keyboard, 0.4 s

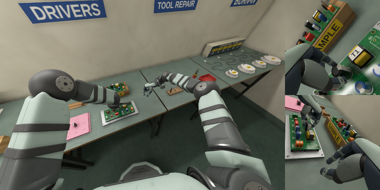R 27 544 475, -25 90 -36, -93 -12 35, 4, tips 13 27 104, 13 51 106, 6 37 62, -9 34 55. L -184 593 401, 0 100 1, 40 0 -92, 14, tips 13 -20 104, 13 -55 106, 5 -38 53, -8 -36 46. Base. Camera 651, 0 76 66, 100 0 0

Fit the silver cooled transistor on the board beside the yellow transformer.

L> a6 r14 s3 e4 z12 thumb 0 8 0 index 0 -11 -1 middle 0 1 3 ring 0 2 5
